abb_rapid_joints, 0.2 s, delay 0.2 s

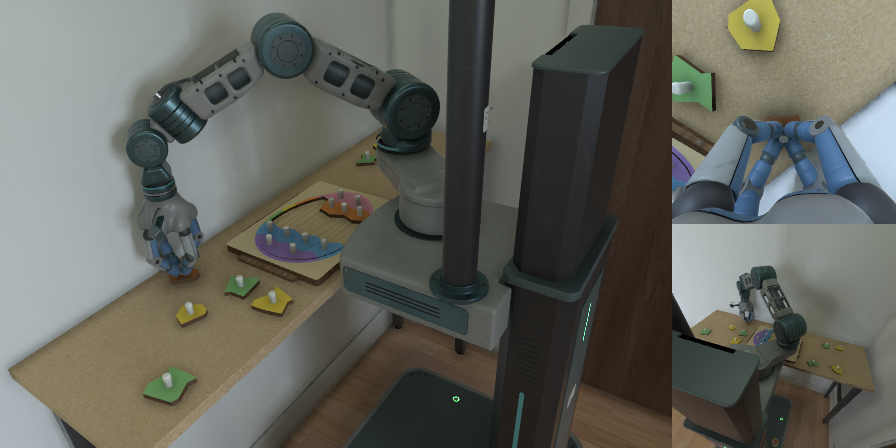R joints 39 -92 49 75 0 56 55, 481 278 831, 0 0 -100, 100 -5 0, 9, tips 0 -14 158, 14 0 157, 0 14 158, -15 0 157. Torso joints 567. Base. Camera -339 800 1454, 53 -67 -52, -81 -58 -8
MoveAbsJ [38.6,-91.5,49.1,74.8,0.4,55.9,55.4], vmax, fine, tool0;
g_MoveTo 9.4;
Set_thumb [0.0,-14.4,157.6];
Set_index [14.2,0.0,157.1];
Set_middle [0.0,14.0,158.3];
Set_ring [-14.9,0.0,157.2];
Set_torso [566.6];
Set_base [0.0,0.0,0.0];

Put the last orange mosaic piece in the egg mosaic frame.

MoveAbsJ [38.9,-91.6,46.4,75.4,0.4,58.1,54.6], vmax, fine, tool0;
g_MoveTo 0.0;
Set_thumb [0.0,-5.2,153.5];
Set_index [3.7,0.0,151.7];
Set_middle [0.0,0.0,151.0];
Set_ring [-2.7,0.0,151.1];
